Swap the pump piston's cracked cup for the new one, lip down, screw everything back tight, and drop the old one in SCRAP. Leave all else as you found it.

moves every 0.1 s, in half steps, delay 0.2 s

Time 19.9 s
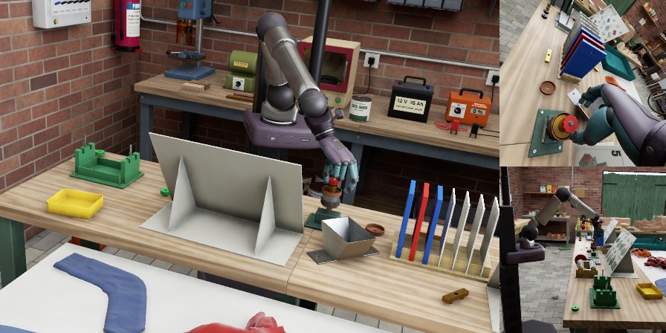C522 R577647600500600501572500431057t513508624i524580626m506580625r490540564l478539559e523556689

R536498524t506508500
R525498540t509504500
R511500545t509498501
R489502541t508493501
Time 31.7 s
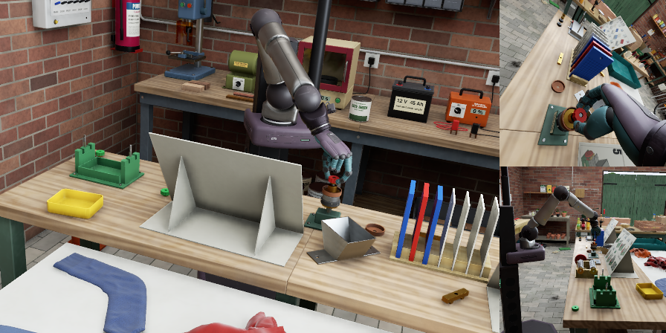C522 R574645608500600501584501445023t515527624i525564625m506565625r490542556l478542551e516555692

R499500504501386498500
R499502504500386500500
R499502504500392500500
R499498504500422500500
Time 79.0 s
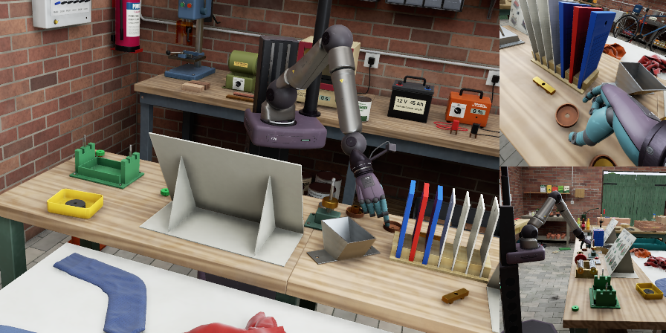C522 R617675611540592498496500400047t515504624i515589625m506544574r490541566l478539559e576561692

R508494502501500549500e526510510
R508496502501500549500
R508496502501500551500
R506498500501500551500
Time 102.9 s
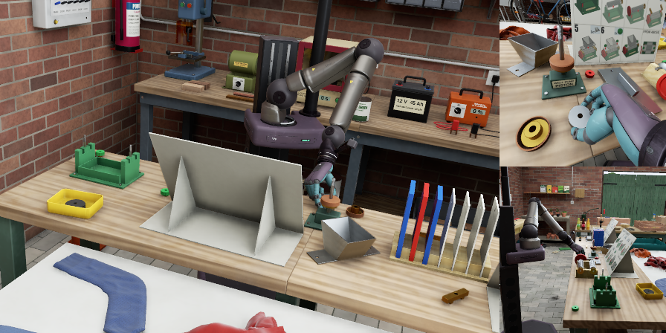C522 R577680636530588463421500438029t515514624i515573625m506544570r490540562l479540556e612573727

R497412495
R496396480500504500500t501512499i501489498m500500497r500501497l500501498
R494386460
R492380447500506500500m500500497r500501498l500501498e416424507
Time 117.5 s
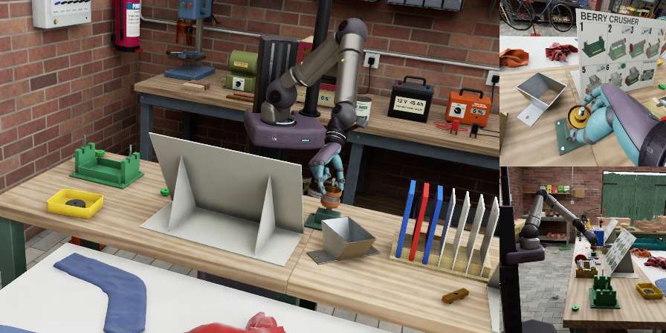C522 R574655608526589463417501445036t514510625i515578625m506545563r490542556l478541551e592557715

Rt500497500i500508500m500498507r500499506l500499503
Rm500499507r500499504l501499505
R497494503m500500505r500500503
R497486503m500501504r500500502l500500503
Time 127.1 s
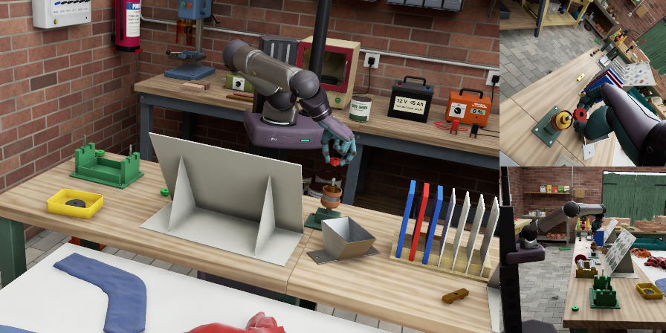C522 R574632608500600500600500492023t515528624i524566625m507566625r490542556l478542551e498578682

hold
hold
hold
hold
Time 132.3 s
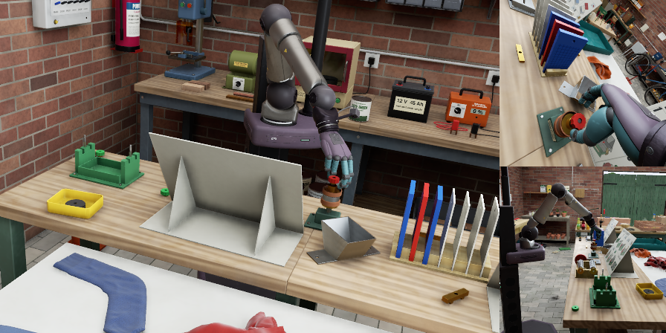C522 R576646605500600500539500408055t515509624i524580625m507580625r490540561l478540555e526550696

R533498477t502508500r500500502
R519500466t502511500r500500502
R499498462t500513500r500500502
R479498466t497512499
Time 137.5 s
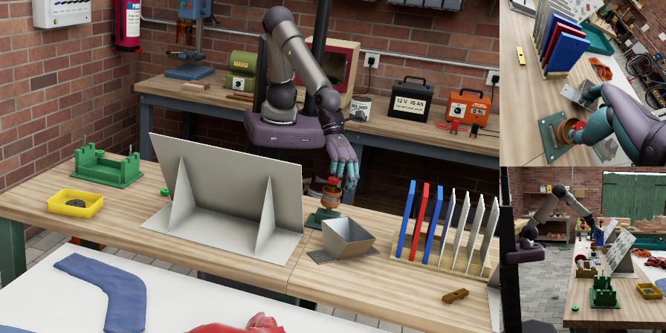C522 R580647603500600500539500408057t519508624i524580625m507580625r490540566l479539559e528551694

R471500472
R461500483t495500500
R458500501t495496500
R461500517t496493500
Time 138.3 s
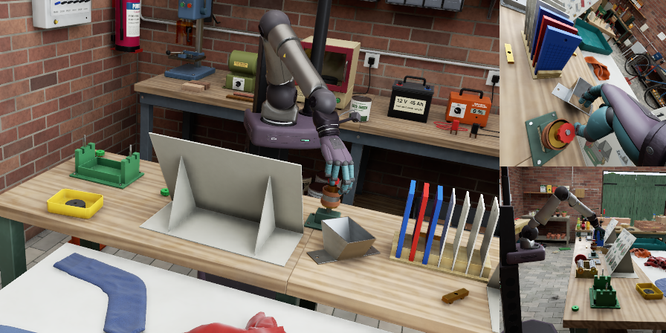C522 R574647597500600500538500408042t512523623i524580625m507580625r490540566l479539559e524554692

R539500523t507491501
R542500507t509496501
R539500489t510502501
R525500474t507507501
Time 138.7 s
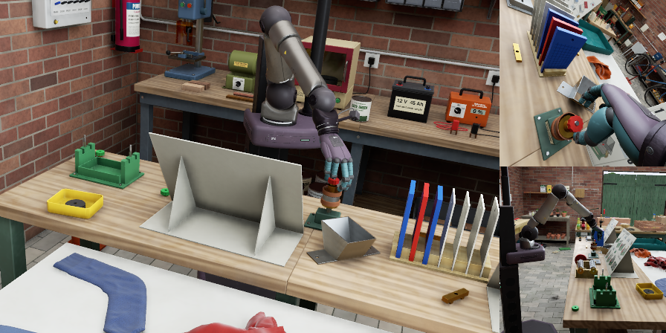C522 R576647603500600500539500408059t508506624i524580625m507580625r490540566l479539559e526551695

R507500464t504509500
R490500465t500509500
R473498473t497508500
R461498483t494508500e471512493
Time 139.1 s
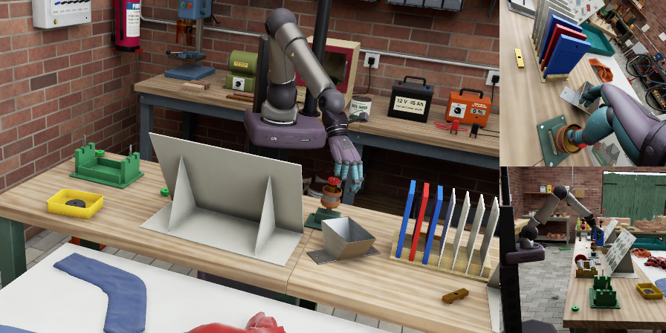C522 R582647600500600500539500408058t521507625i524580625m507580625r490540566l479539559e530553691

R452500499t492504500e465506504
R455502515t490499500e469498513
R467502531t490493500e479488521
R487504542t492488500e492484525
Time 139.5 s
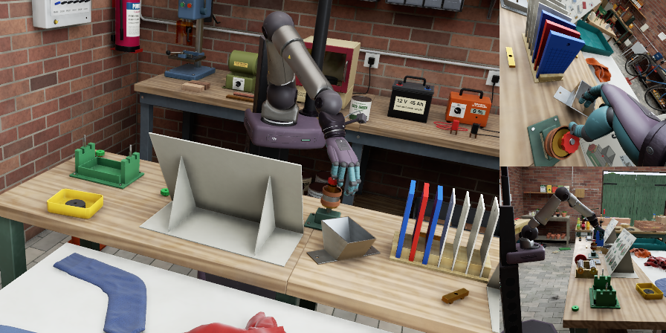C522 R578647596500600500538500408043t522522624i524580625m507580625r490540566l479539559e527555690

R507502544t497486500e505482523
R524502537t501487501
R536500524t505490501
R542498507t508494501
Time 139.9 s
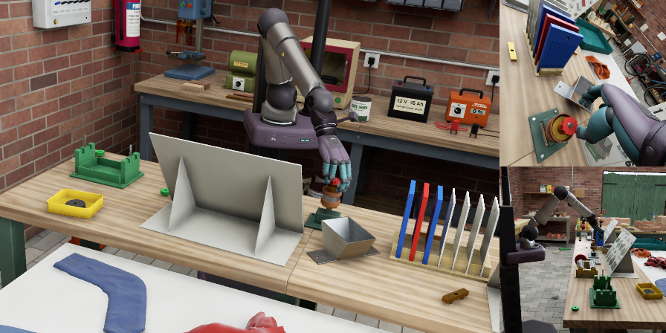C522 R574647601500600500538500408047t508518623i524580625m507580625r490540566l479539559e524552693

R540498492t511500501
R535498488t511506501
R532498504t507511501
R517498524t503512500
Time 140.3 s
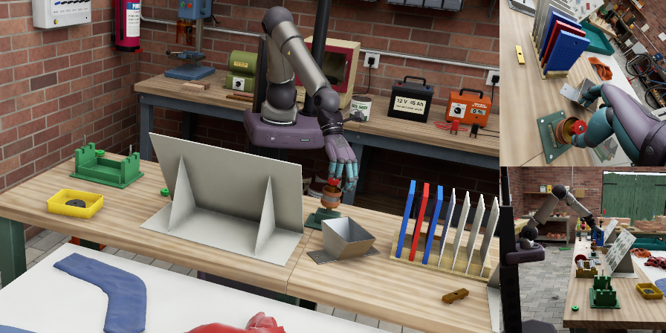C522 R580647603500600500539500408064t512501624i524580625m507580625r490540566l479539559e528552694

R490498537t499507500
R463498537t497503500
R443500526
R445500516
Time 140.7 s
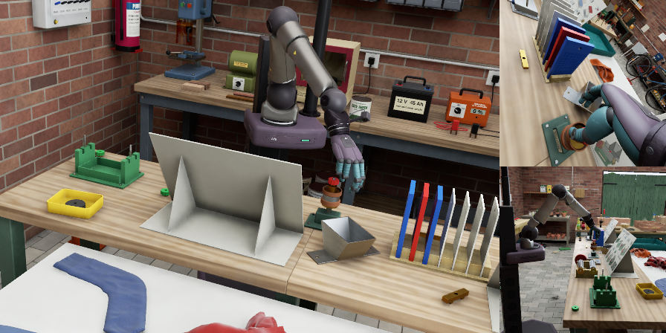C522 R583647605500600500539500408052t518513624i524580625m507580625r490540566l479539559e531550695

R463498509
R484498505
hold
hold
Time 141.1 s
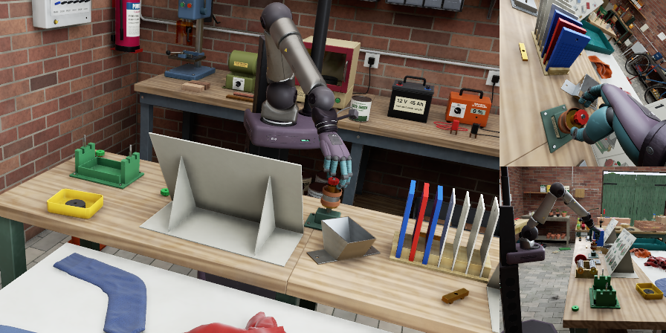C522 R575647608500600500539500408051t515514624i524580625m507580625r490540566l479539559e526549698

R502500492
R505498483
R509498478
R512498476
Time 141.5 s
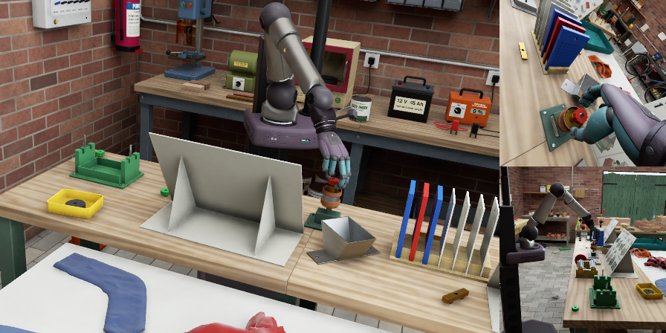C522 R575647607500600500539500408051t515514624i524580625m507580625r490540566l479539559e525549698

R520498483
R531498489
R534498486
R531498476t502509500
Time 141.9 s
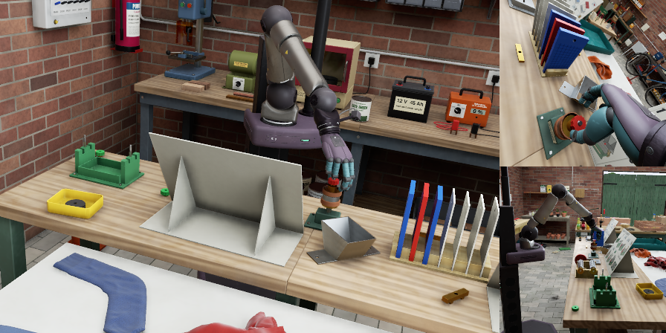C522 R577647604500600501539501408058t514507624i524580625m507580625r490540566l479539559e526551695

R515498467t501512500
R498498461t499513499
R477498467t496511499
R463498478t494507499
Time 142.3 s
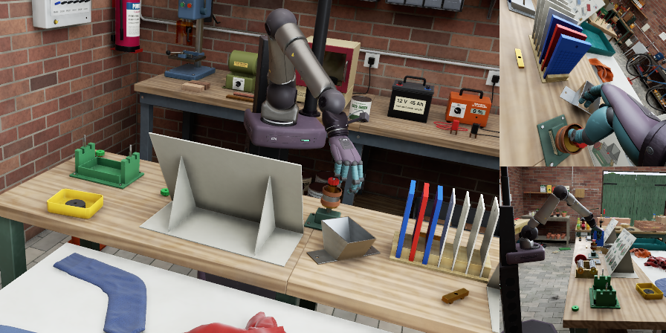C522 R582647600500600501539501408054t519511625i524580625m507580625r490540566l479539559e530553692

R456500494t494501500
R456500505t495497500
R468500494t497494501
R478500483t498491501e479516487
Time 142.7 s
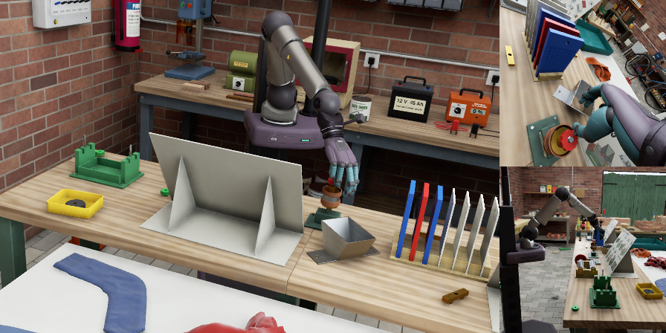C522 R577647596500600500538500408042t515523623i524580625m507580625r490540566l479539559e527555690

R476500503t501493501e479504502
R473498540t502496500e478482529
R489496574t503498500
R514496586
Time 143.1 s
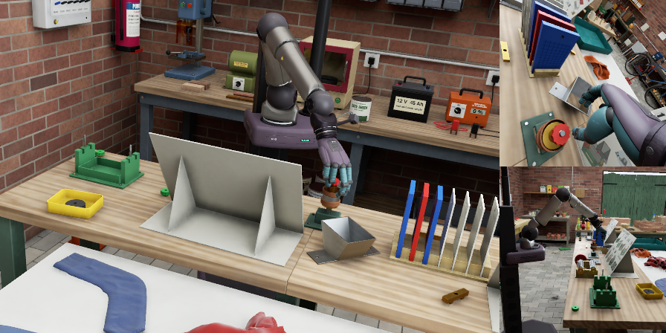C522 R573648595500600501539500408051t513515624i524580625m507580625r490540566l479539559e523556689

R526500565
hold
hold
hold
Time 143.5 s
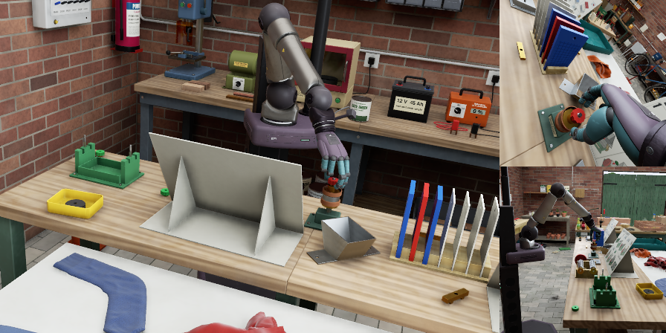C522 R574647608500600500539500408052t515513624i524580625m507580625r490540566l479539559e524549698

hold
Rt500506500i500494500m500494500
Rt500512500i500488500m500488500
Rt500512500i500488500m500488500
Rt500511500i500488500m500487500
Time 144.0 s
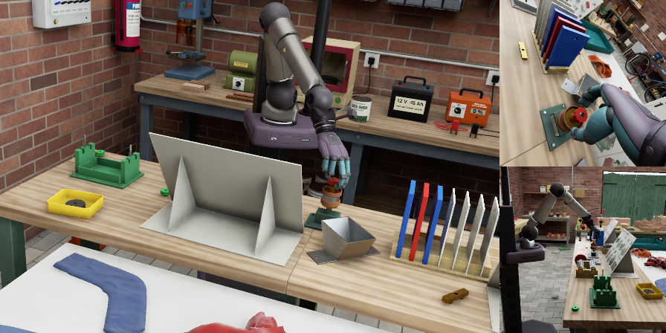C522 R575647608500600500539500408050t515514624i524579625m507579626r490540566l479539559e525549698

Rt500510500i500489500
Rt500498500i500495500m500497500
Rt500505498i499498499m499496498
Rt501516495i498494497m499492496r500501498l500500498
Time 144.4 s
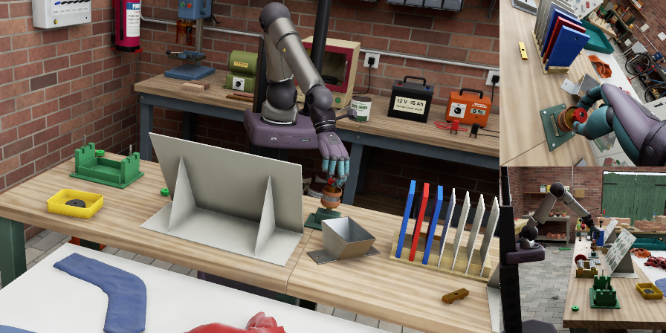C522 R575647608500600500539500408025t515525625i524565626m507566626r490540566l479539559e525549698

Rt502526491i498490496m499488494r500500497
Rt502527491i498488496m500487494l501500497
R499498502500506500500i498487496m500486494r500500497
R499498502500530500500r500500497l501501498
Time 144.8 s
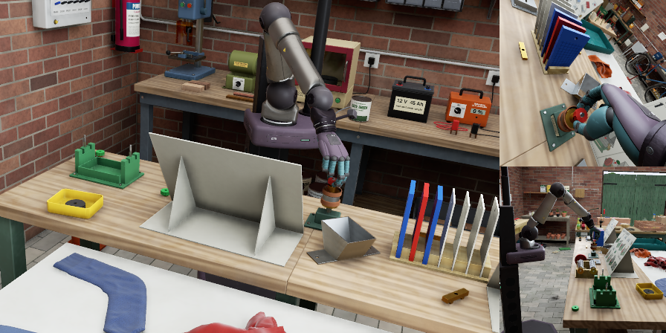C522 R575648608500600500539500408023t515527624i524565625m506565625r490540564l478539557e525549698

R499500504500556500500l501501498
R499498504500578500500r500500497l500500498
R499498504500592500500l500500498e633486525
R497496501499600502500
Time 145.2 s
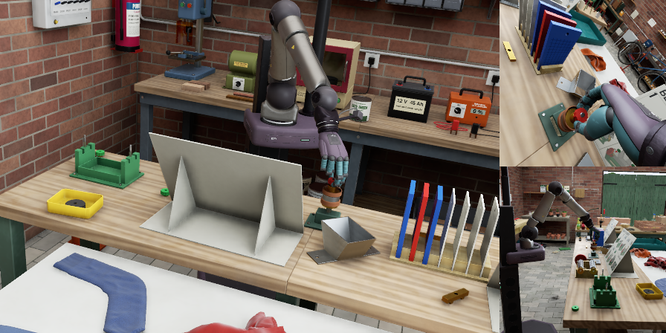C522 R575648608500600501520501402023t514527624i524564625m507566625r490540561l479540555e533546700

R497496501497606501500t505525492r500501497l500501498
R497496503497610501500
R497496503499612502500t508525492l500501498
R497496503499598502500
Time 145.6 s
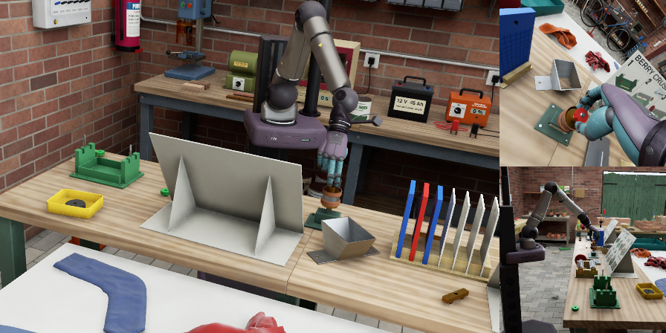C522 R575648608501600500463501407022t511528624i524563625m507566625r490541558l479540553e554545703

R497496503499564502500t510525492m499484494r499501499l500501499
hold
hold
R496498505t512525491m498483493r500502499
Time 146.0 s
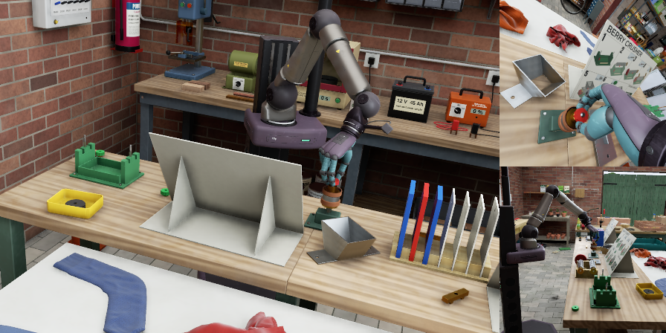C522 R575647608500600499423500437022t510528623i524563625m507566626r490541556l478541551e565550700

hold
R496498505500504500500
R497498503501538498500
R497498503501578498500
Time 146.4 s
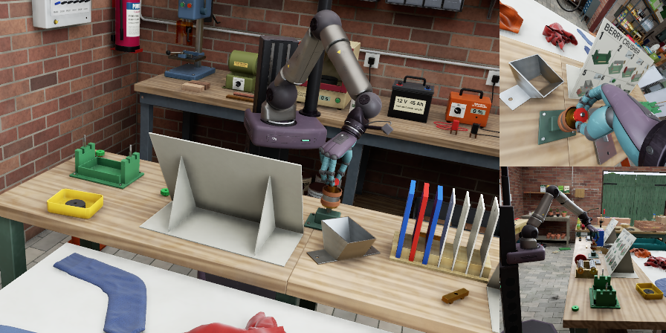C522 R575647608500600499421499438022t511528623i524564625m507566626r490543556l478542551e566551699

R497498503503580499500t512525491m499484493e532548453
R499498504502552501500
hold
hold
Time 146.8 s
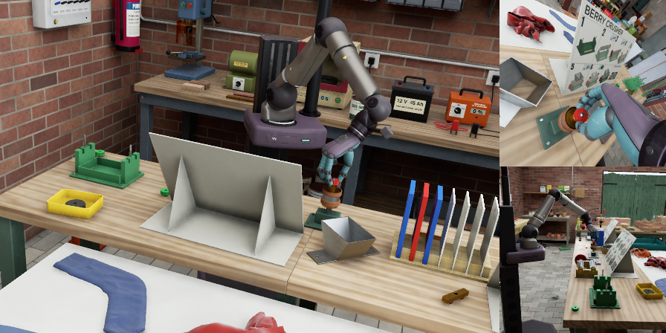C522 R575647608500600499405500469022t511528623i525564625m507567626r490543555l478542551e571556695

Rt505524492m499482492
hold
R496498507500518500500
R496498507501560498500
R498498508503584499500
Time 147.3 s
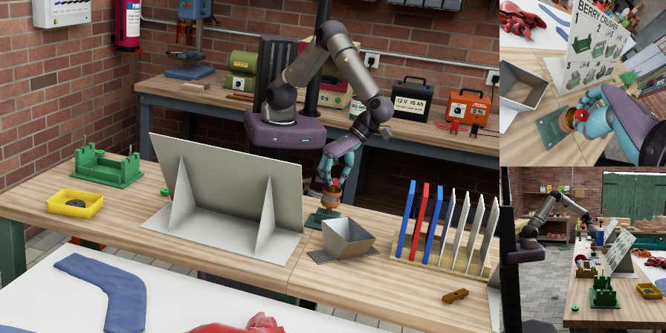C522 R575647607500600499403500474021t518529624i524563625m507567626r490543555l478542551e571558693

R499500508503568499500t502523492
Rt498521492i498491497
Rt493516494m498481492
hold
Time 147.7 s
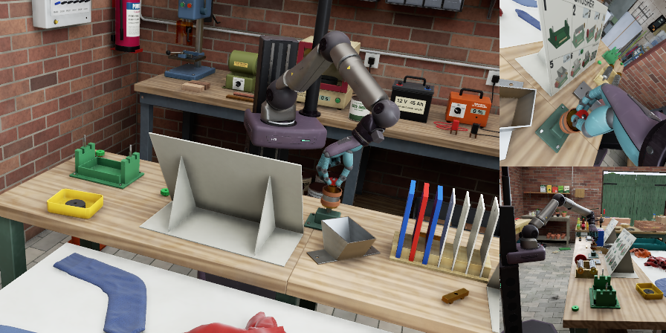C522 R574647606500600499401500512013t525534623i523559624m507566626r490543555l478542551e574565686

Rt492516494m498482492
Rt495516494i499494498m499488495
Rt498507498i500498499m500495498
Rt500499500i500501500m501501500
Rt500497500i500503500m500502500
Rt499495500i499503500m500504500
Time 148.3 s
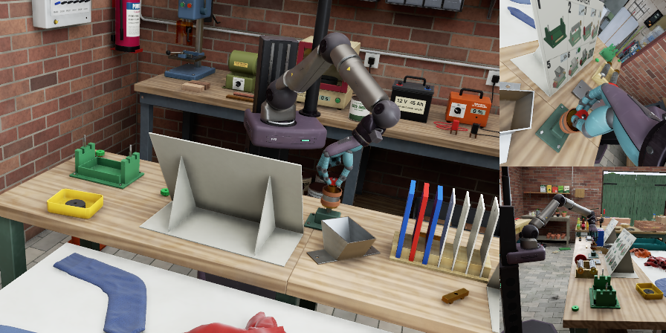C522 R574647607500600499401500514014t525533623i524559624m507566626r490543555l478542551e574566686

Rt494485501i500513500m499512499r500498504l500499503
Rt490483501i500514500
Rt489486501i499515500m499507500r500498507l501498506
Rt494495500i499505500m500501500r500500504l500499504
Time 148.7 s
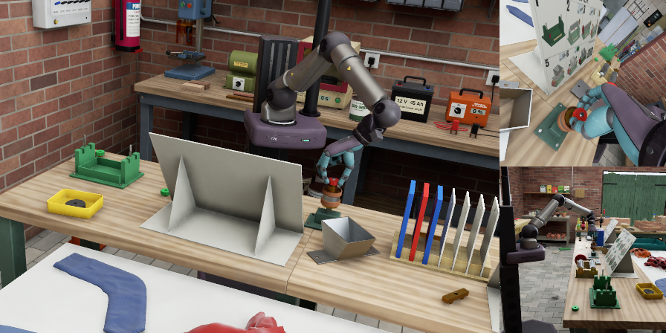C522 R575647608500600499401500515028t525527623i524568625m507572626r490543556l478542551e575566686

Rt498500500i499500500m500499500r500500503l500500503
R497498501500500500500t500502500r500500502l500500502
R497484503r500500502
R497466503r500500502
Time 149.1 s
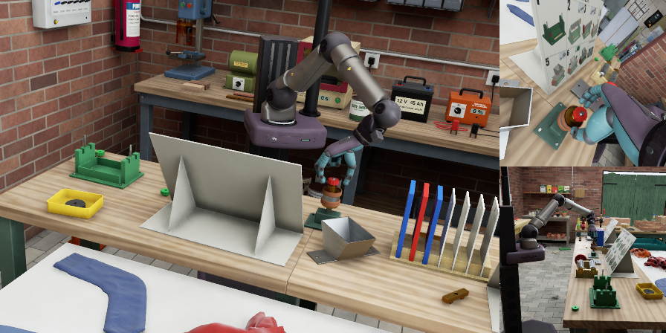C522 R575647608500600500401500514049t516515624i523579625m506578625r490541562l478540557e575566686

R495446509496500501500r500500502l501500501
R495432517489500501500t499500500
R492418533480500504500r500499501
R487408546469500505500r500499501l500499501e478424583
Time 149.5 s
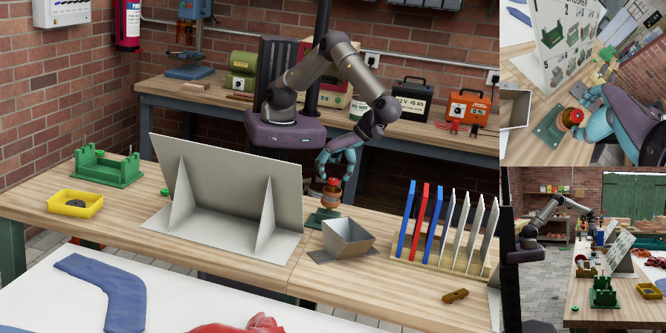C522 R575643608500600499401500514047t516516624i523578625m506578625r490541565l478540558e574564687

R487406555465500506500
R486412556465500504500
R489428547472500504500
R491446535478500503500
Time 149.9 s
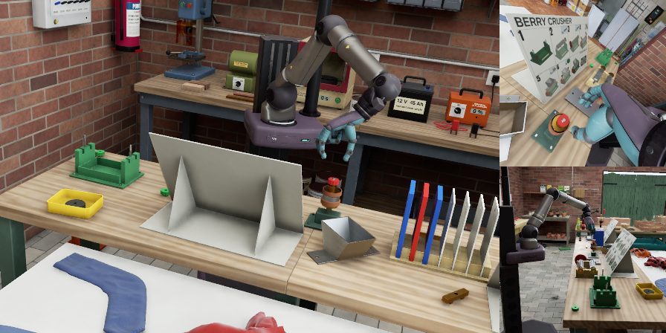C522 R573628614498599484401500514047t515516624i523578625m506578625r490540566l479539559e571552700

R493466521
R494482511
hold
hold
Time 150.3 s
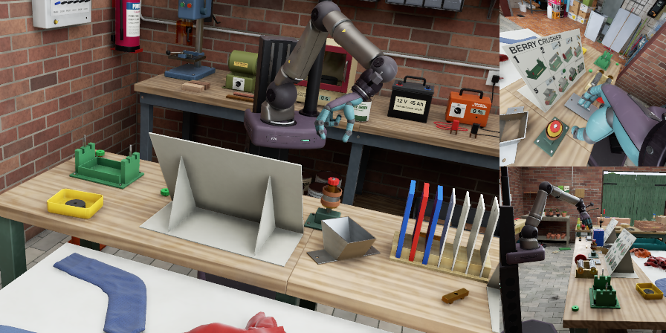C522 R572618620496595470401500514047t515516624i523578625m506578625r490540566l478539560e567545712

hold
hold
hold
R495500503
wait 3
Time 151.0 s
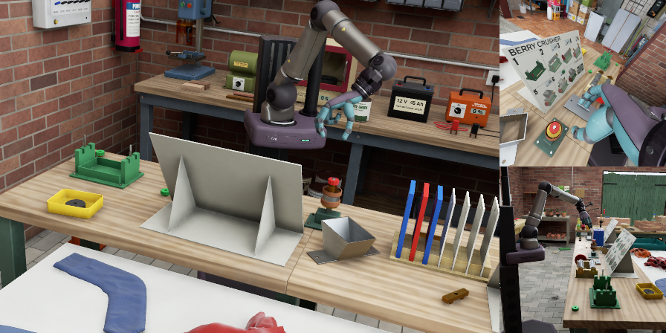C522 R572617620496595470401500514047t515516624i523578625m506578625r490540566l478539560e567544712

hold
hold
hold
hold
